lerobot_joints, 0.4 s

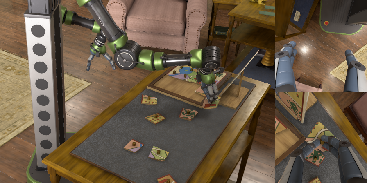R joints 11 29 75 35 -110 58, 665 -271 889, 30 -3 -95, 41 -90 16, 3, tips 0 -11 146, 12 9 146, -12 10 147. L joints 0 -46 122 0 -107 0, 128 220 739, 16 0 -99, -99 0 -16, 126, tips 0 75 145, 12 -74 147, -12 -74 147. Torso joints 634. Base. Camera 345 -1796 1826, 0 85 -52, 100 4 6
{"right_j1.pos": 11.1, "right_j2.pos": 29.1, "right_j3.pos": 75.2, "right_j4.pos": 34.9, "right_j5.pos": -110.1, "right_j6.pos": 58.2, "right_grip.pos": 2, "right_thumb_x.pos": 0.0, "right_thumb_y.pos": -10.6, "right_thumb_z.pos": 145.6, "right_index_x.pos": 11.5, "right_index_y.pos": 8.6, "right_index_z.pos": 146.3, "right_middle_x.pos": -11.5, "right_middle_y.pos": 10.1, "right_middle_z.pos": 147.3, "left_j1.pos": -0.1, "left_j2.pos": -45.9, "left_j3.pos": 122.3, "left_j4.pos": 0.0, "left_j5.pos": -107.2, "left_j6.pos": 0.0, "left_grip.pos": 100, "left_thumb_x.pos": 0.0, "left_thumb_y.pos": 75.2, "left_thumb_z.pos": 145.4, "left_index_x.pos": 11.5, "left_index_y.pos": -74.1, "left_index_z.pos": 146.5, "left_middle_x.pos": -11.5, "left_middle_y.pos": -74.1, "left_middle_z.pos": 146.5, "t1.pos": 633.6, "forward.pos": 0.0, "left.pos": 0.0, "turn_left.pos": 0.0}

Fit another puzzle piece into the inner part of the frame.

{"right_j1.pos": 4.8, "right_j2.pos": 16.4, "right_j3.pos": 95.6, "right_j4.pos": 21.7, "right_j5.pos": -110.5, "right_j6.pos": 29.0, "right_grip.pos": 0, "right_thumb_x.pos": 0.0, "right_thumb_y.pos": -7.9, "right_thumb_z.pos": 144.7, "right_index_x.pos": 11.5, "right_index_y.pos": 7.0, "right_index_z.pos": 145.7, "right_middle_x.pos": -11.5, "right_middle_y.pos": 6.5, "right_middle_z.pos": 146.1, "left_j1.pos": 0.0, "left_j2.pos": -45.8, "left_j3.pos": 122.3, "left_j4.pos": 0.0, "left_j5.pos": -107.2, "left_j6.pos": 0.0, "left_grip.pos": 100, "left_thumb_x.pos": 0.0, "left_thumb_y.pos": 75.2, "left_thumb_z.pos": 145.4, "left_index_x.pos": 11.5, "left_index_y.pos": -74.1, "left_index_z.pos": 146.5, "left_middle_x.pos": -11.5, "left_middle_y.pos": -74.1, "left_middle_z.pos": 146.5, "t1.pos": 633.6, "forward.pos": 0.0, "left.pos": 0.1, "turn_left.pos": 0.0}
